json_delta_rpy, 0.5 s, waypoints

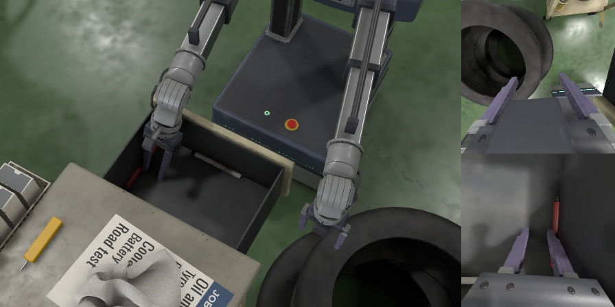R 801 -79 809, 38 -7 -92, -3 -100 7, 35. L 746 344 790, 0 0 -100, 0 -100 0, 80. Camera 1315 417 2174, -42 -23 -88, -49 87 0

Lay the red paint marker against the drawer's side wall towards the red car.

{"right": {"position": {"x": -0.4, "y": 10.7, "z": 0.6}, "rotation": {"roll": -0.2, "pitch": 0.0, "yaw": 0.0}}, "left": {"position": {"x": 0.1, "y": -0.3, "z": 0.1}, "rotation": {"roll": 0.1, "pitch": 0.0, "yaw": 0.0}}}
